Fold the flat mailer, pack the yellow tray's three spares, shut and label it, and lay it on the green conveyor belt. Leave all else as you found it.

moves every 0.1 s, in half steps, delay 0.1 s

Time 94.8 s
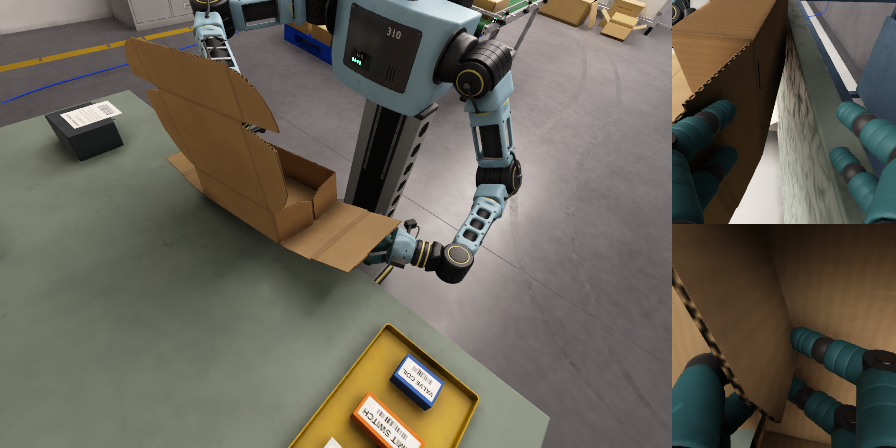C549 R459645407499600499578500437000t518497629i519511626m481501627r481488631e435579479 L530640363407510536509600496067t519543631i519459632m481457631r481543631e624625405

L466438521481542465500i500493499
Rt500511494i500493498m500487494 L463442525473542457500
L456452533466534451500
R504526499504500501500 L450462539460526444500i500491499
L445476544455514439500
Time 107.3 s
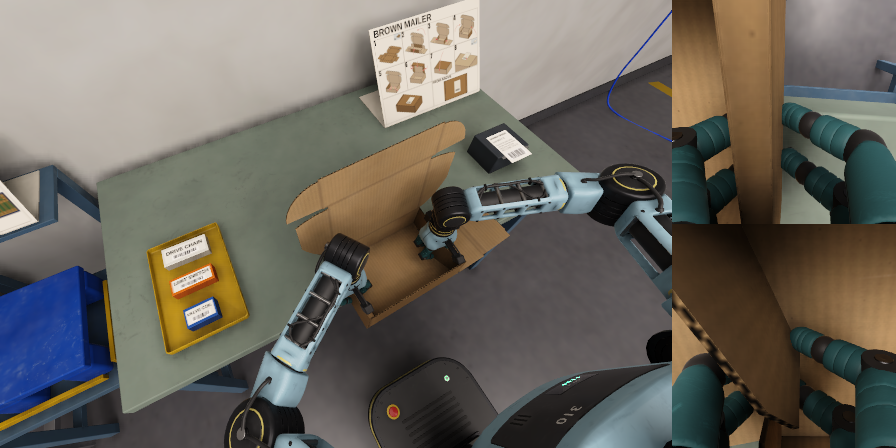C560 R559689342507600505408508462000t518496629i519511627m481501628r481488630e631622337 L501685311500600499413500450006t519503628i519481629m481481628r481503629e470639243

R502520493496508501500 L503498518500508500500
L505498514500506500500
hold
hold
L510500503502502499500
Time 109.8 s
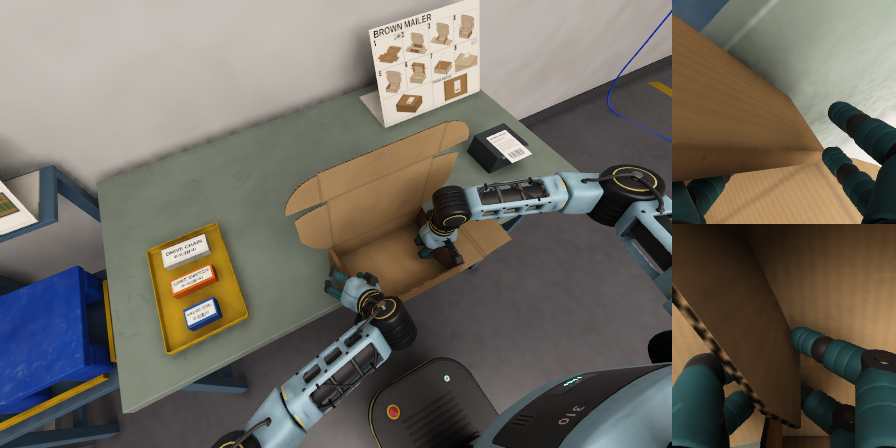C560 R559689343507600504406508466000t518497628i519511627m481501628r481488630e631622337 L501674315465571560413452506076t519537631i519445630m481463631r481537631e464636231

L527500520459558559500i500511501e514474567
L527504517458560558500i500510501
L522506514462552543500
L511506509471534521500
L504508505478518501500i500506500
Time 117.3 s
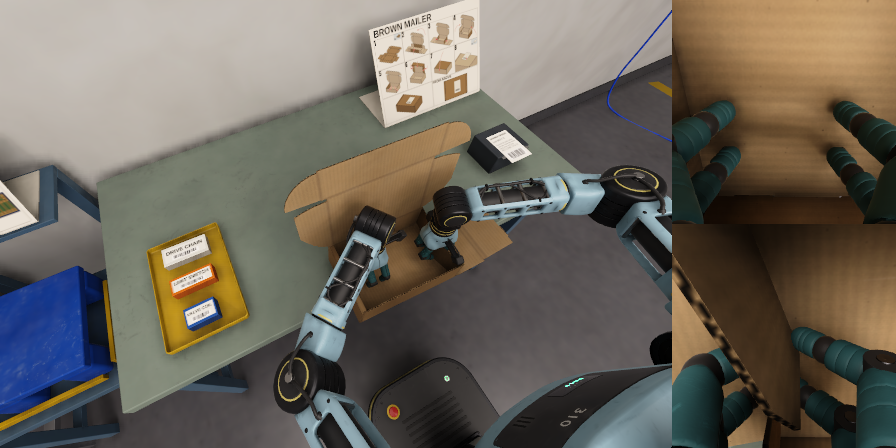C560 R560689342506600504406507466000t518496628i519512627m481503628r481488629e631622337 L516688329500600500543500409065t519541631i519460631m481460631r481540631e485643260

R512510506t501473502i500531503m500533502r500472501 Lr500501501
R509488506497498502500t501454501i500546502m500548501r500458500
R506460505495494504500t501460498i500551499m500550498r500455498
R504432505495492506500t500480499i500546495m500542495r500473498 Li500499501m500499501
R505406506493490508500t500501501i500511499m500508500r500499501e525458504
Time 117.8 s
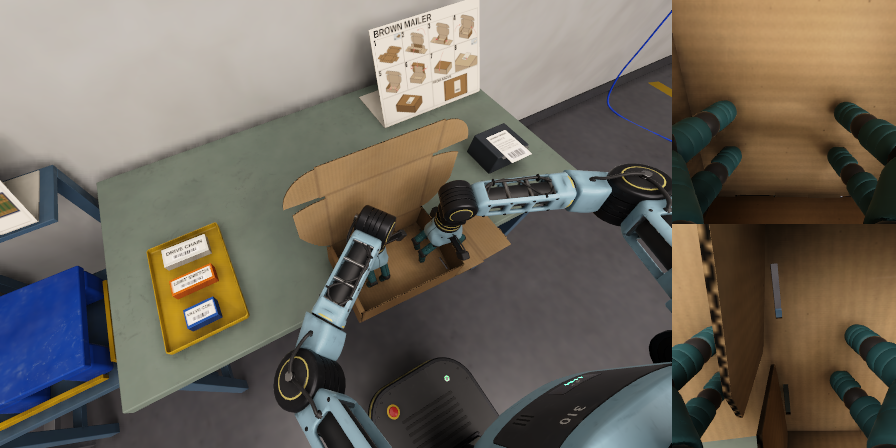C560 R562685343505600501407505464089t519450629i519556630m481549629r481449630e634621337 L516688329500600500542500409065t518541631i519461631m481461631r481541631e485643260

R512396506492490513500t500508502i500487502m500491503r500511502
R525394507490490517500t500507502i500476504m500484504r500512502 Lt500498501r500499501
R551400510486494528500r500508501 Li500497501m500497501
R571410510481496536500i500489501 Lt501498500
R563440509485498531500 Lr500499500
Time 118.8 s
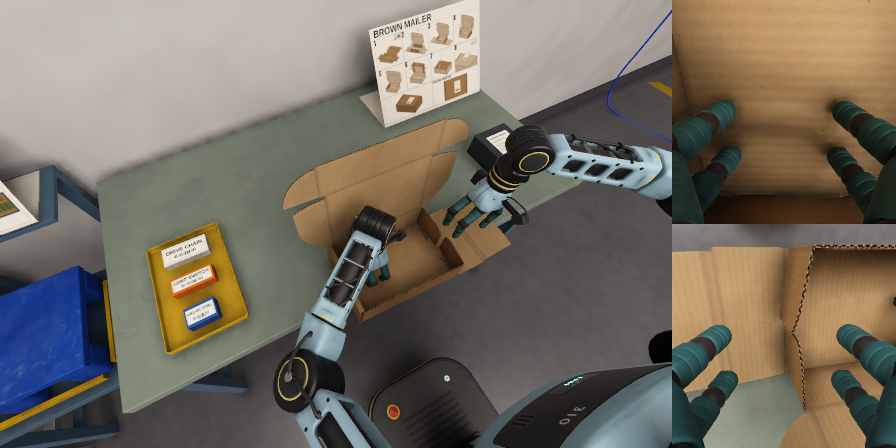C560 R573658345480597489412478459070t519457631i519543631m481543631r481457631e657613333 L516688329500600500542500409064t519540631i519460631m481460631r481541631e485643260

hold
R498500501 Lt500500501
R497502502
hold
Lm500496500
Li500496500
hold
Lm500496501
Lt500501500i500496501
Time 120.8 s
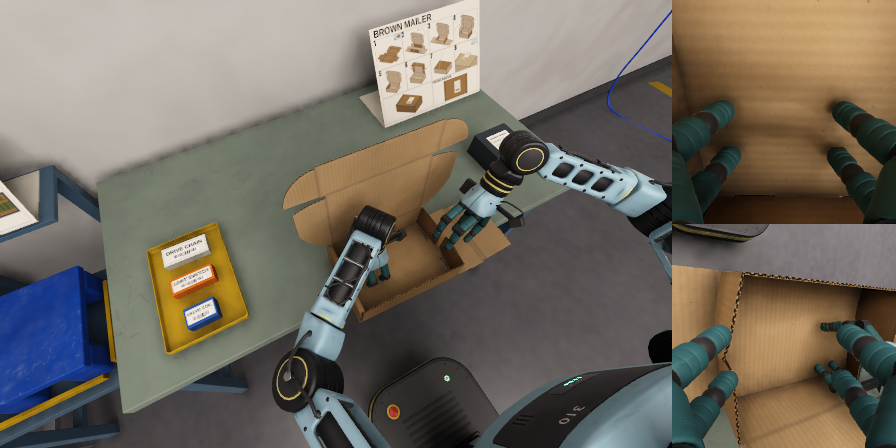C560 R563657335458583464429445456070t519457631i519543631m481543631r481457631e655628331 L516688329500600500543500410065t519540631i519459631m481460631r481541631e485642260

R501492502466500555500e515600442
R521496515467508556500e523600429
R543504528470518557500e530594416
R565516542473526554500e538586406 Lr500499501
R586528551476534549500e541574396 Lm500494501
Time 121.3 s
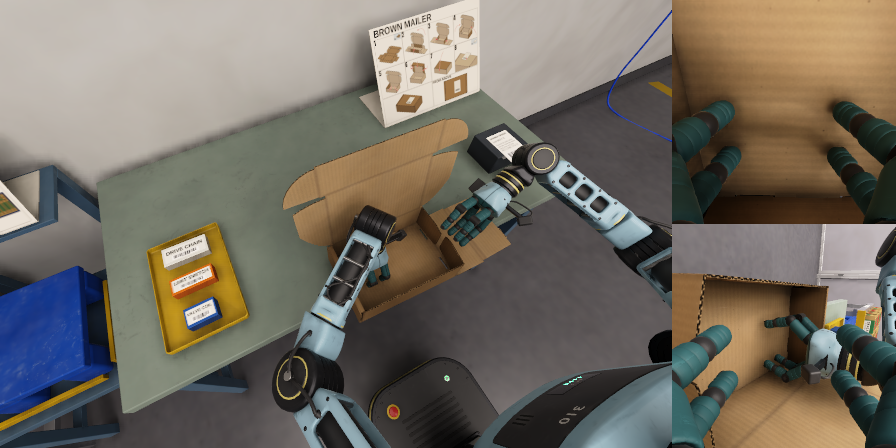C560 R565655337429550450457413475070t519457631i519543631m481543631r481457631e659648319 L516688329500600500543500410065t519540631i519459631m481460631r481541631e485642260

R608538553482540543500e544562391
R623546549486544535500e546546390
R635550543490544527500e546532390
R639550535494544519500e543518397
R636546524498542514500e541508403 Lt500502501i500499501
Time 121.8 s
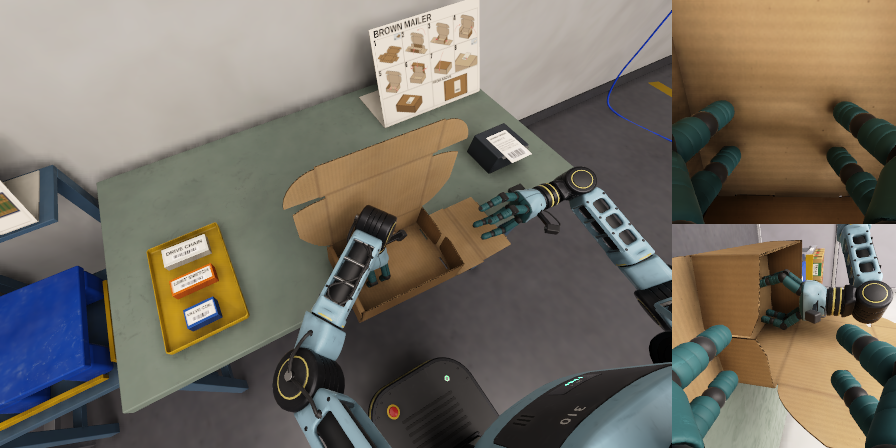C560 R589662347407521470479402495070t519457631i519543631m481543631r481457631e668661296 L516688329499600500543500410066t519541631i519459631m481460631r481540631e485642260

R628542516500538507500e538500416
R613534509502532503500e531494430
R592526505502524499500e524490445 Lm500494500
R567516501502518499500e518490460 Li500499500
R540510501 Lt500502500
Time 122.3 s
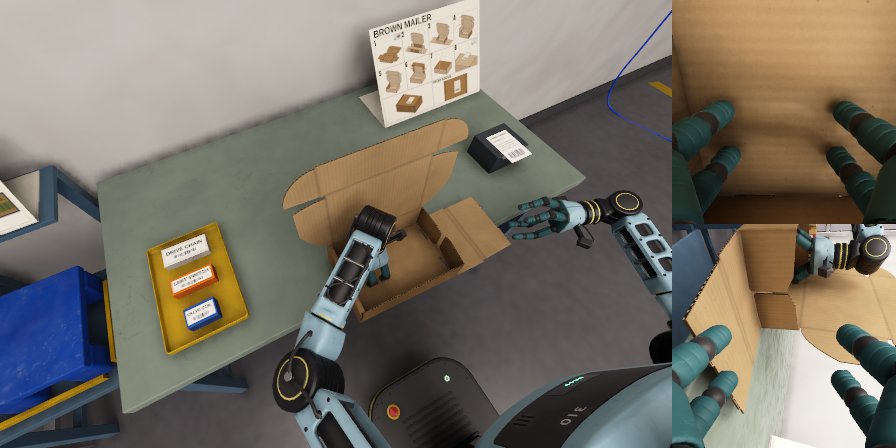C560 R614670351402517495483401499070t519457631i519543631m481543631r481457631e676661279 L516688329500600500543500410066t519541632i519459631m481460631r481540631e485642260

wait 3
Li500499500r500499500
Li500500501
Li500501500m500496500
Lt500502500
Lr500500499
hold
Lt500501500
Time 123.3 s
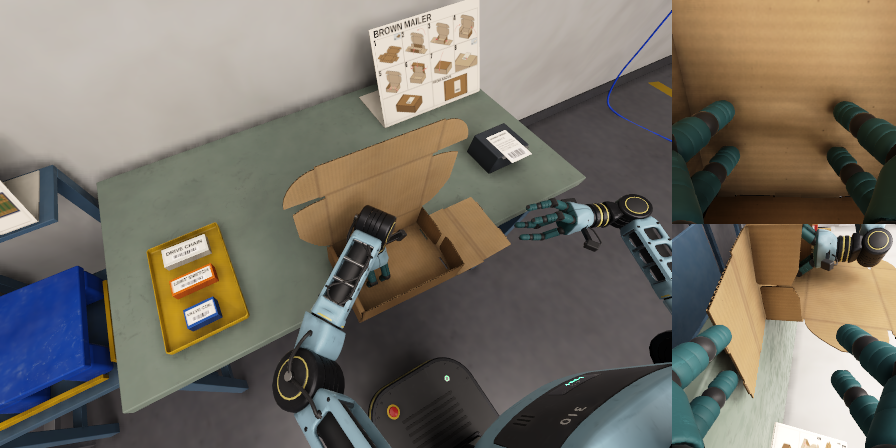C560 R618670351402517498483401499070t519457631i519543631m481543631r481457631e677660276 L516688329500600500543500410066t518541631i519459631m481459631r481540631e485642260

R497500500
Lt500501500m500496500r500500501
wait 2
R500542503498502501500
R501582504500502503500
R502614506
R502624506500502503500 Lm500497501
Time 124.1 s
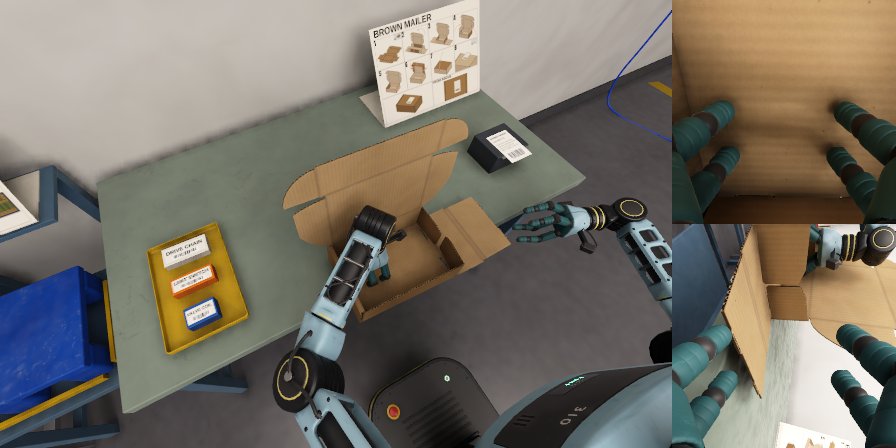C560 R618676351401516498484401500070t519457631i519543631m481543631r481457631e675661276 L516688329500600500543500410066t518541631i519459631m481459631r481540631e485642260

R500618503500502503500 Lt501500501
R497610502
R495598504
R488588504
R469560498e479510518 Lr500501501
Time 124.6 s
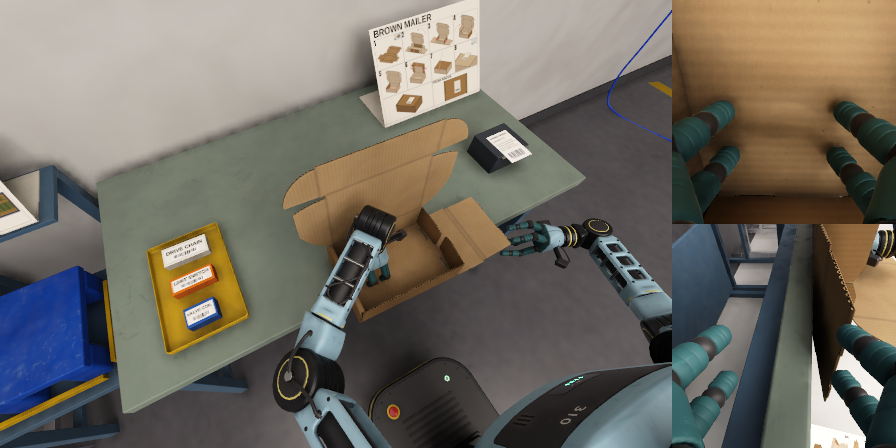C560 R618700352401513499487401500070t519457631i519543631m481543631r481457631e667667281 L516688329500600500543500410066t519541631i519459631m481459631r481540631e485642260

R446528494e485510496
R433500489
R432482488 Lm500497500r500501500
R443458487 Lt500499500i500501501
R458436486500500500500
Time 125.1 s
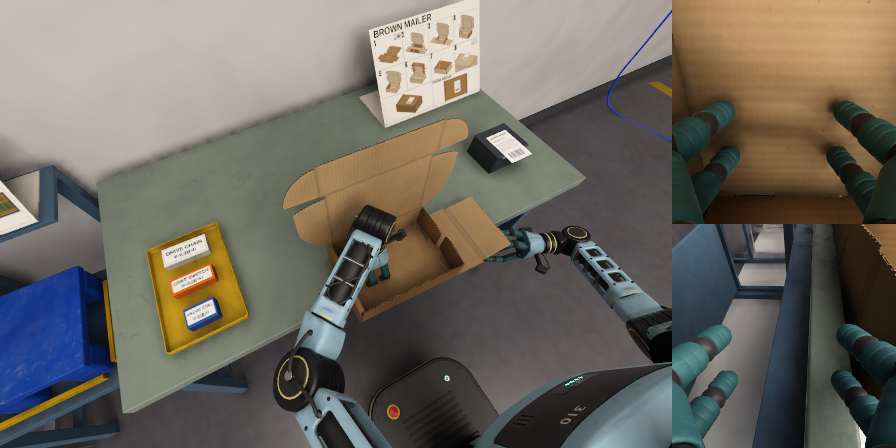C560 R608706351401514499486401500070t519457631i519543631m481543631r481457631e663669281 L516688329500600500543500410066t519541631i519459631m481459631r481540631e485642260

R461424484500500503500
R457424482
R446432477500498507500 Lt500499499m500498500
R440438475500496507500
R435448475500494507500
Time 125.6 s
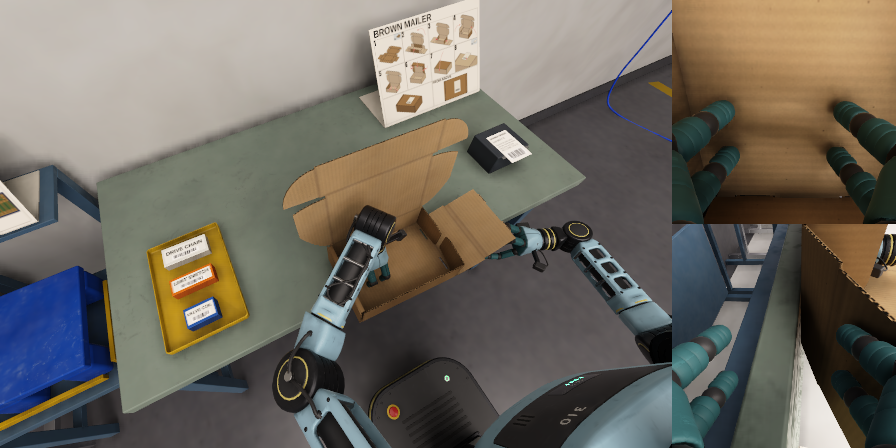C560 R598692347401513499487401500069t519457631i519542631m481543631r481457631e665669274 L516688329500600500543500410066t519541631i519459631m481459631r481540631e485642260

R435454475500492507500e494504499
R440456479500488503500i500502500 Lt500501501m500499501
R446452480500482497500i500503500
R455444486502472486500
R463438490506462474500i500504500
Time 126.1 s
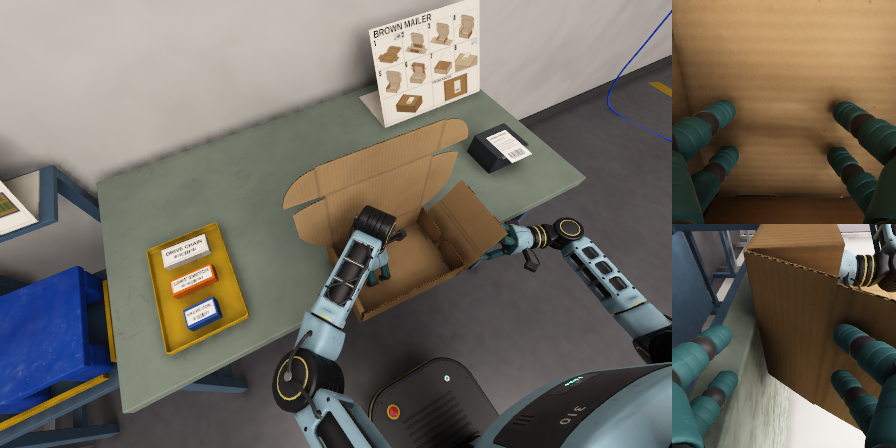C560 R587683343401510494490401500067t519457631i519541631m481543631r481457631e664669275 L516688329500600500543501410065t519540631i519460631m481458631r481541631e485642260

R463440490509458461500 Li500501500m500500501
R458444486513458453500i500504500 Lm500501500
R450454479517464445500i500504500
R444462474521474437500
R439476470528484430500
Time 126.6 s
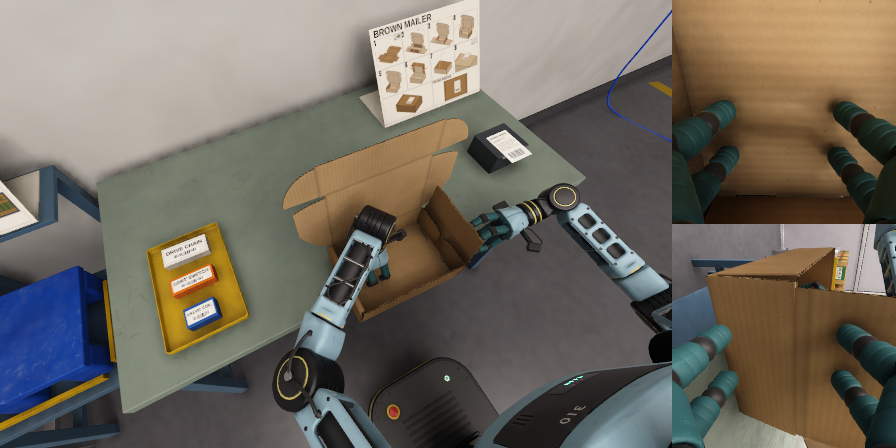C560 R577670339413537467465407486070t519457631i519543631m481543631r481457631e667662295 L516688329500600500543500410065t519541631i519460631m481459631r481541631e485642260

R436486470532494425500
R441496474535498422500 Li500500501
R446502477537500421500i500499500 Lm500501500r500499500
R462506485538500420500i500498500
R477506492536502424500e397452575 Lr500499501
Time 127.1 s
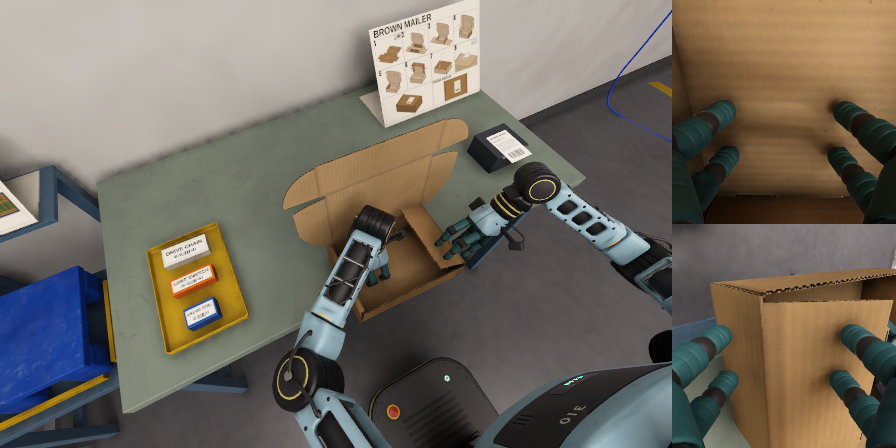C560 R566669333449582475425443466072t519457631i519545631m481542631r481457631e657653316 L516688329500600500543500410065t519541631i519460631m481459631r481541631e485642260

R490504497527502446500i500498500e429458552 Li500499500
Rm500501501 Lm500502500
hold
hold
hold
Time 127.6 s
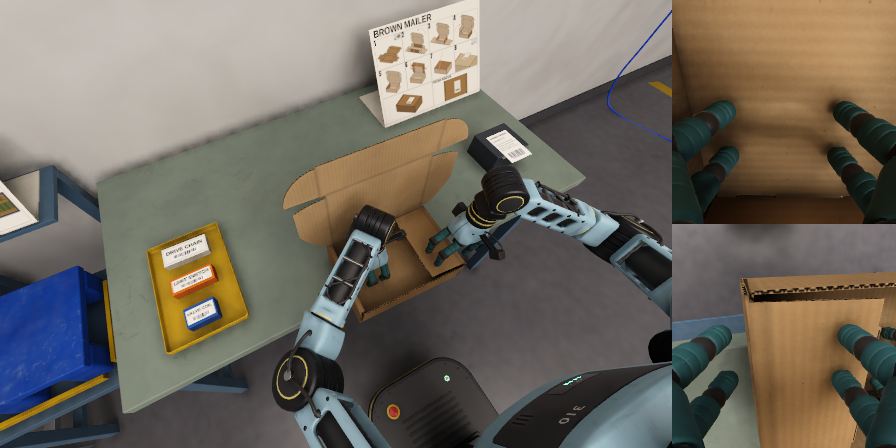C560 R564670332481598491411479460070t519457631i519544631m481544631r481457631e643646326 L516688329500600500543500410065t519540631i519460631m481458631r481541631e485642260

Rm500499500 Lm500503501
R497508502502498493500t500504500i500495500m500496500r500504500
R494520509507498482500e479482515 Li500499501
R492532513511500477500t500504500i500495500r500504500e474472522
R493538518511500477500t500505500i500495500m500496500r500505500e478466524
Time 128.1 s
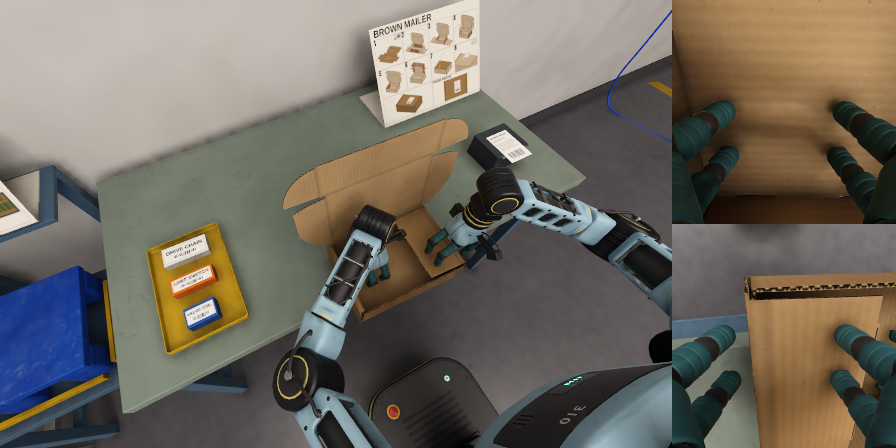C560 R563672333486599493410485458064t519460631i519541631m481542631r481460631e642645327 L516688329500600500543500410065t519540631i519460631m481458631r481541631e485642260

R495538521510500480500t500505500i500495500m500496500r500505500e481472519 Lm500504500r500499500
R496534522509500481500t500505500i500495500m500495500r500505500e479476515
R496530522507500485500t500505500i500500501m500501500r500505500e483482510
R496528522t500505500m500501500r500505500e491486509
R498526524t500505500i500501500r500505500e499490506 Lm500505500
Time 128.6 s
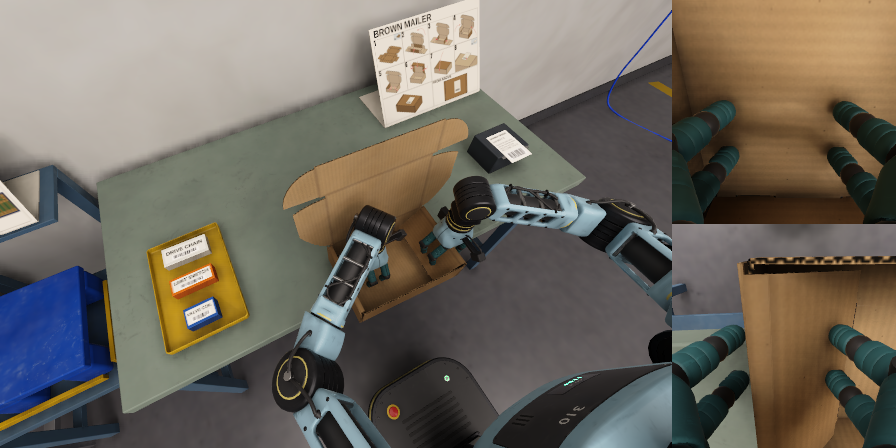C560 R562679337500600499409499458055t519467631i519538631m481540631r481466631e637640331 L516688329500600500543500409065t519540631i519460631m481458631r481541631e485642260

R499522523t500505500r500505500 Lr500498501
R499518523t500506500i500500499r500506500
R499516523t500506500r500506500
R499514523t500506500i500499500m500500499r500506500
R498510521t500506500m500500499r500506500
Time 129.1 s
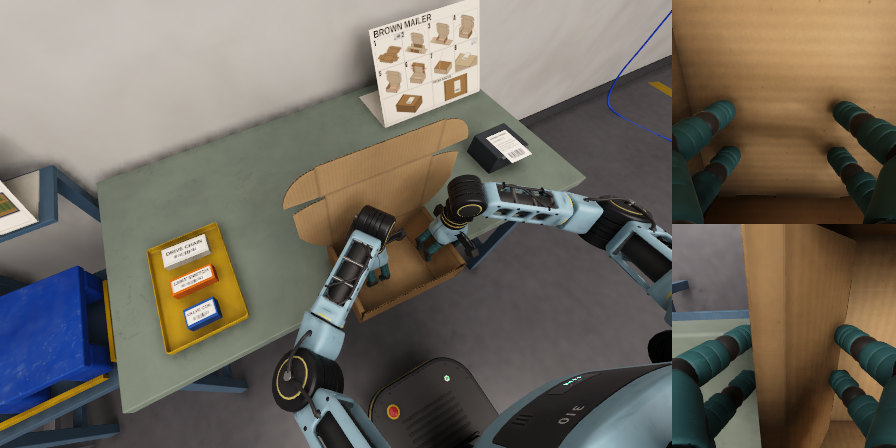C560 R562683342500600499409500458050t519476631i519541631m481542631r481474632e637638331 L516688329500600500543500409065t519540631i519460631m481460631r481541631e485642260

R500508520t500506500m500499500r500506500 Lm500504501
R502506513t500506500i500499501m500499501r500506500
Rt500506500r500506500
R504502505t500506499i500499500m500499500r500506499
R504502502t500506500i500499500m500499500r500506500
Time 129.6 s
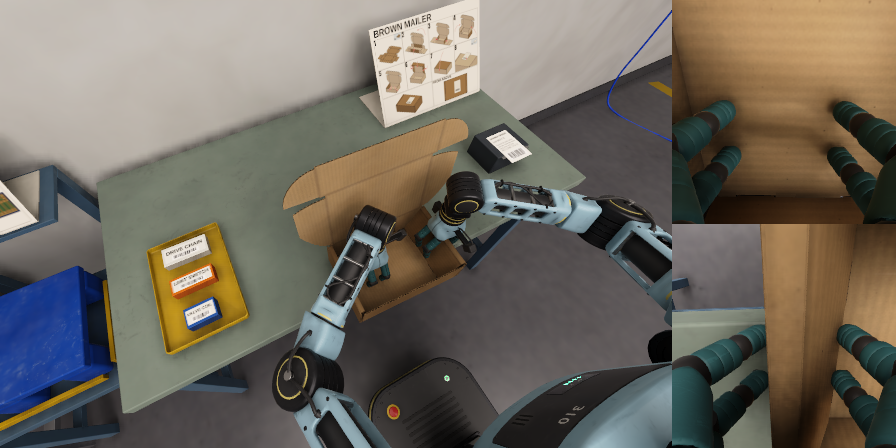C560 R562684345500600500409500458043t519484631i519543631m481543631r481481631e636638331 L516688329500600500543500409065t519540631i519460631m481460631r481541631e485642260

R504502502t500503500i500500499m500500499r500506500 Li500498500m500503500
Rt500499500r500505500
Ri500499500m500499500r500505500 Lt500501500
Rt500501500r500501500
Rt500511496i500483500m500483500r500514494
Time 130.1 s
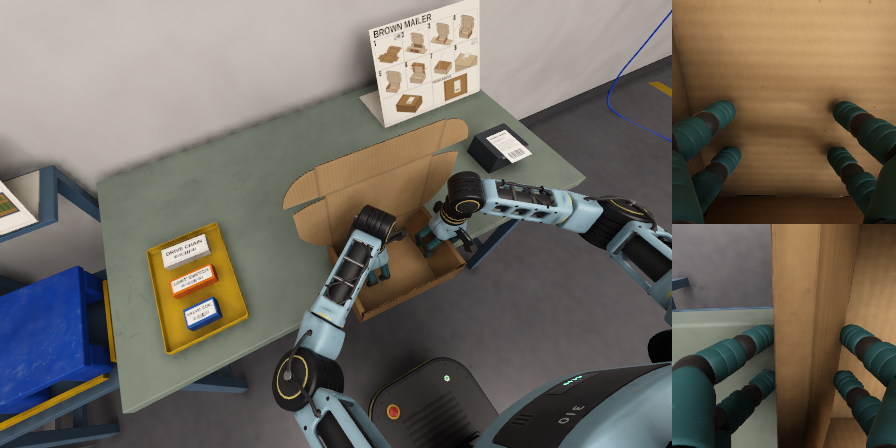C560 R563684345500600500409500458043t519486631i519545630m481545630r481488632e637638331 L516688329500600500543500409065t519540631i519460631m481460631r481541631e485642260

Rt500520490i500467495m500467495r500527484 Lr500497500
Rt500524486i500457489m500457489r500535475
Ri500466490m500466490
Rt500519489i500477493m500477493r500530479
Rt500520490i500481492m500481492r500530480 Lm500502500
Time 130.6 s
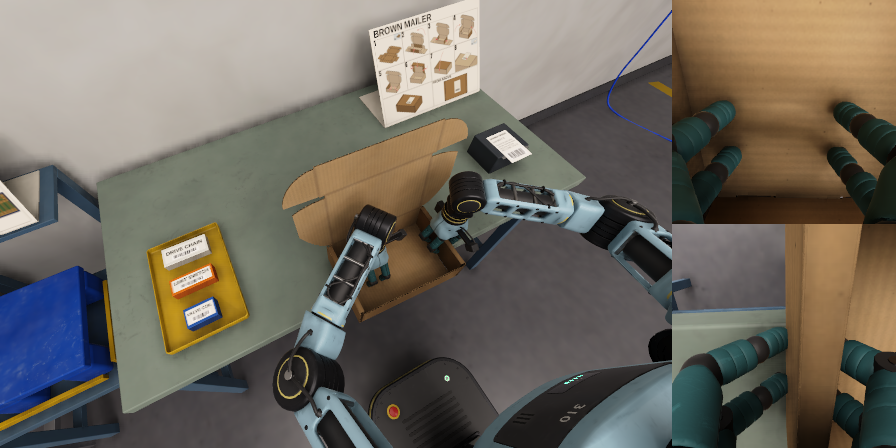C560 R564685346501600500409501458007t519497627i519520628m481520628r481497627e638638331 L516688330500600500543500410065t518541631i519460631m481460631r481541631e485642260

R492492496502500503500t500511495i500489496m500489496r500518490
R496490495510500507500t500501499i500499499m500499499r500501499
R502486496520498510500t500497499i500501500m500501500r500497499 Lm500501501
R505482496529494513500t500495499i500503500m500503500r500495499
R505482496535488514500t500485501i500510501m500510501r500485500
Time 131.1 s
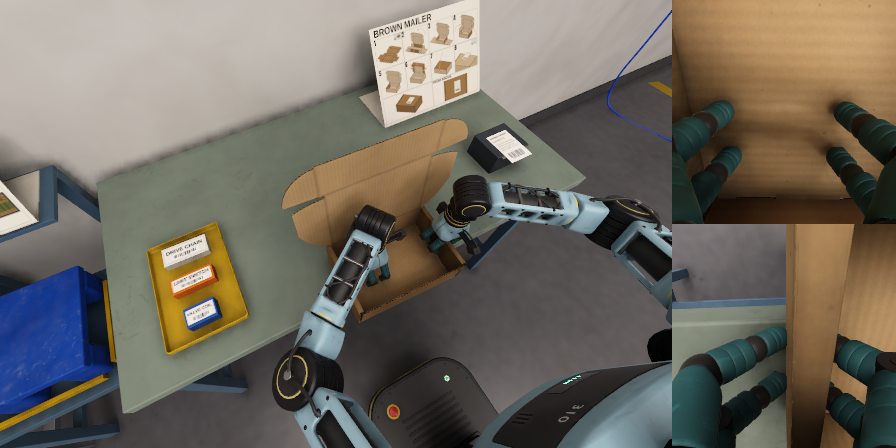C560 R564684346497600507409500458011t519495628i519522629m481522629r481495629e640638331 L516688329500600500542500409066t518541631i519459631m481460631r481540631e485642260

R506484498539482513500t500469503i500525502m500525502r500467502 Lm500500501
R503484498544474513500m500520502r500472503 Lr500499501
R502484499546468509500t500482502i500513501m500511501 Lt501500500i500500501
R500482497549464506500i500501500m500499500
R500482497550464501500i500493500m500494500r500497500
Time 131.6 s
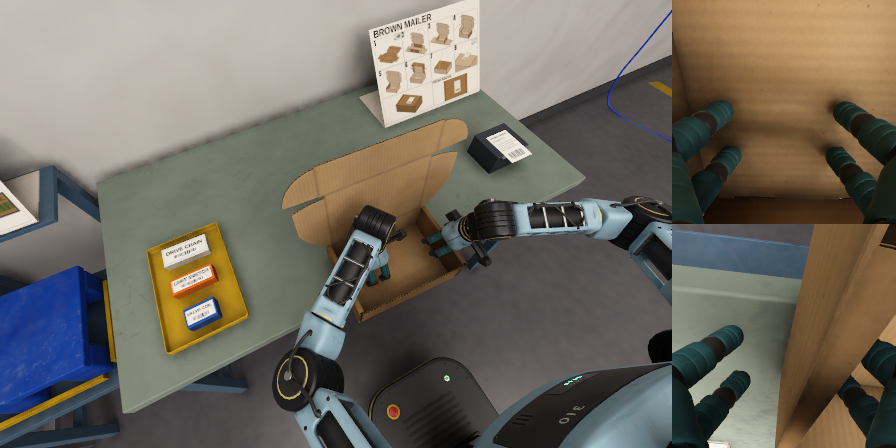C560 R565680346485592535417507444064t519465631i519544631m481542631r481466631e648637330 L516688329500600500542500409066t519541631i519458631m481460631r481540631e485642260

R499480496550464498500t500499500i500493500m500495500r500498500 Li500501501r500500501
R496480498547466493500 Li500501500
R495482496543468488500
R493482498540468483500 Lt499500501m500500501
R489484498536464471500 Li500502500
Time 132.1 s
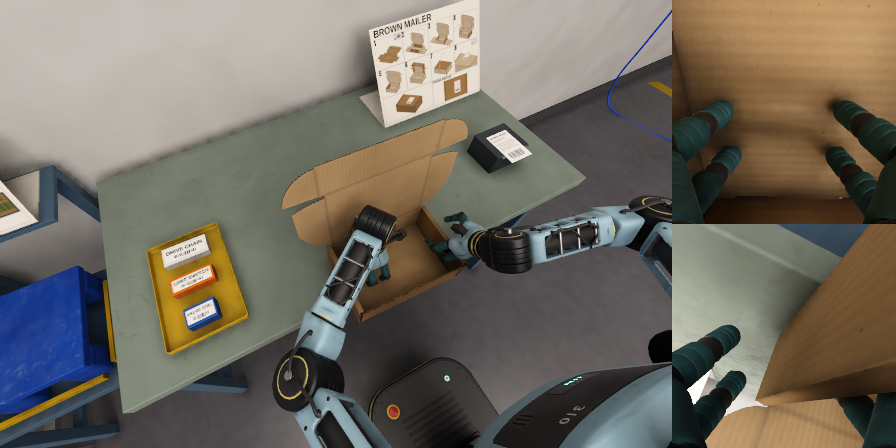C560 R565675346475576560434532432059t519463631i519538631m481537631r481463631e653636329 L516688329500600500542500409066t519541631i519458631m481460631r481540631e485642260

R482486499531456458500 Lm500499500r500501500
R476490498526450444500i500498500 Lr500501500
R470494497523446434500i500496500
R470498492521444430500 Lt499499500
R470502490517440431500i500494500 Li500502500
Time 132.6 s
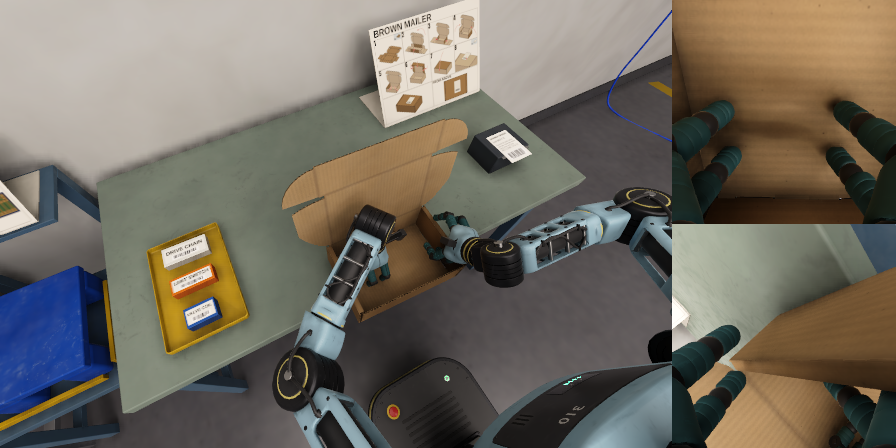C560 R560673345479571567477563426062t519463631i519541631m481537631r481463631e645633332 L516688329500600500543500410066t519541631i519459631m481460631r481540631e485642260

R474506492509448441500i500492500 Lm500498501
R485506496499464461500i500491500
R494508502490480480500i500490500 Lr500502501
R501512502483490490500i500489499
R504516502480496493500i500489499 Li500503500
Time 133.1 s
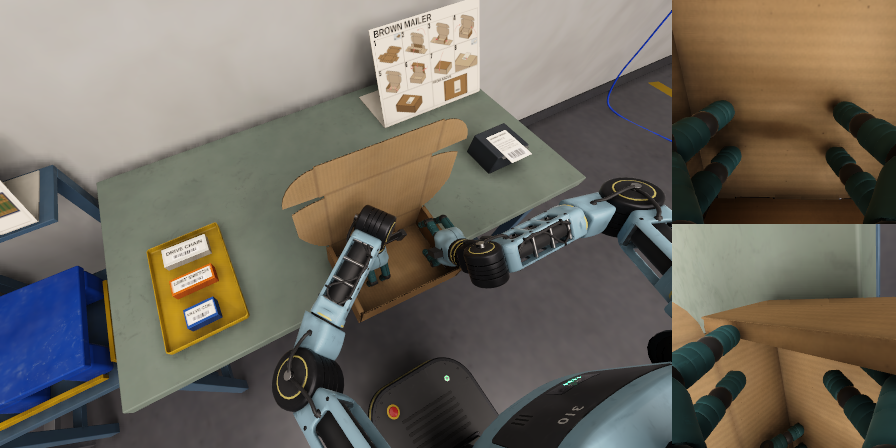C560 R556674343483575564520566427062t519463631i519541631m481537631r481463631e637629335 L516688329500600500543500410065t518541631i519459631m481460631r481540631e485642260

R504518502478498494500i500489499e508492501
R504520502481498494500t499502501i500494500m500499500r500501500
R504520505t500508500i500493499m500492499r500508499 Lr500504500
R502520506490500497500t500510500m500490499r500510499
R498520507490504497500r500508499 Li500500501r500505500
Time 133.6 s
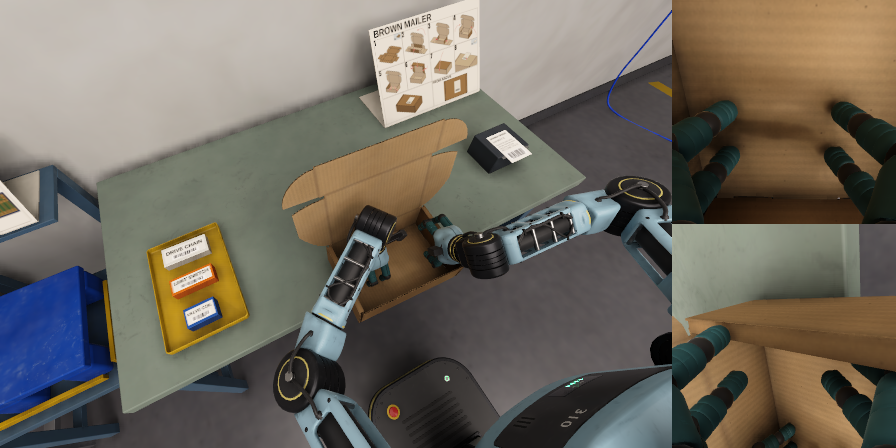C560 R556675342484581557522559422062t519457630i519535631m481534631r481467631e637628335 L516688329500600500543500410062t518539631i519461631m481459631r481538631e485642261

R498520507490508497500m500496500 Lt500501499
R495520506492508499500 Lr500506500
R495520506492506499500 Lt500502500i500499500
Rt499509501i500498500m500501500r500499500 Lt500501500
Rt499508501i500502500m500503500r500497500 Lr500506501
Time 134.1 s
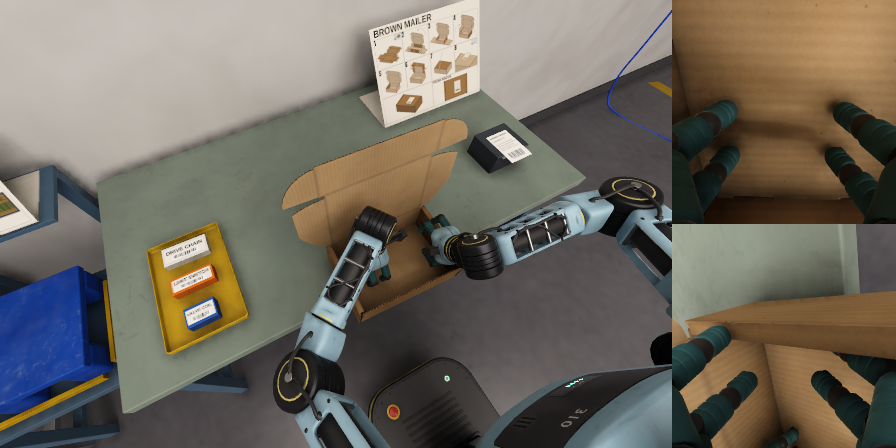C560 R556675343487581558519559422058t519457630i519531630m481528630r481472630e635628335 L516688329500600501543501410063t518540630i519461631m481459631r481539631e485642260

Rt500507502i500504501m500504501r500496501 Li500498500r500507501
Ri500505501m500505501r500495501 Lt500500501
Rt500506502
R500516507491502501500t500503501i500507500m500509500r500490500 Li500498500m500501500r500508501
R499502508500504503500t499504501
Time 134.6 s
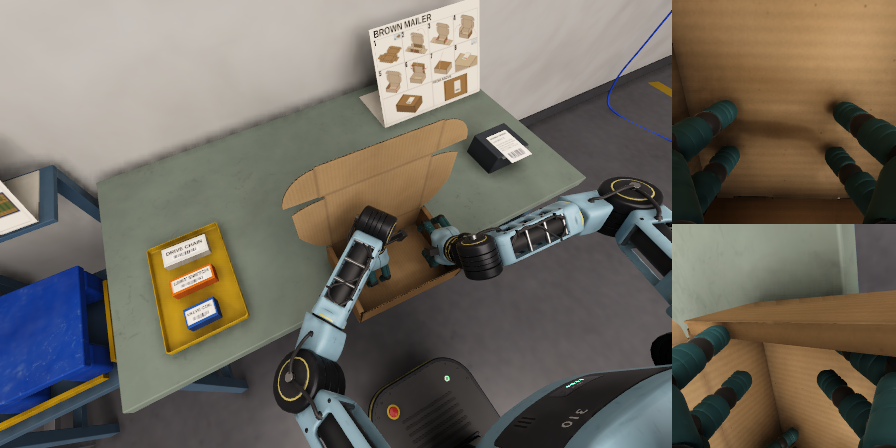C560 R556675342488581558519559422063t519456630i519535631m481533631r481467631e634628335 L516688329500600500543500410064t518540631i519461631m481459631r481539631e485642261

R494484509509506506500r500493500 Li500498500
R480470503511506505500t499505501 Li500497500
R466456490506504505500 Lt501499500r500507500
R490438490494500505500t501500500
R530424500480492507500t501499500 Li500495501
